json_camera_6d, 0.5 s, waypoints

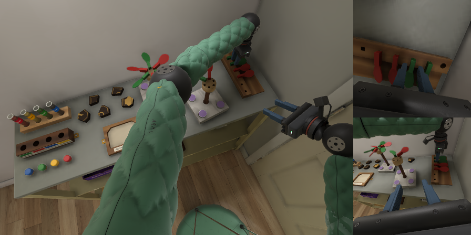R 326 -34 647, -50 -44 74, 80 -56 21, 47. L 295 -291 965, 1 42 91, -31 -86 40, 25. Base. Camera 1696, -5 -41 -91
{"right": {"position": [0.326, -0.034, 0.647], "rotation": [-0.327, -0.699, -0.636, 0.801, -0.562, 0.206], "gripper": 0.047}, "left": {"position": [0.295, -0.291, 0.965], "rotation": [-0.950, 0.289, -0.122, -0.313, -0.860, 0.402], "gripper": 0.025}, "base": [0.000, 0.000, 0.000]}

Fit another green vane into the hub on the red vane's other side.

{"right": {"position": [0.326, -0.034, 0.648], "rotation": [-0.328, -0.699, -0.636, 0.801, -0.562, 0.205], "gripper": 0.047}, "left": {"position": [0.294, -0.283, 0.982], "rotation": [-0.949, 0.294, -0.116, -0.315, -0.859, 0.404], "gripper": 0.025}, "base": [0.000, 0.000, 0.000]}
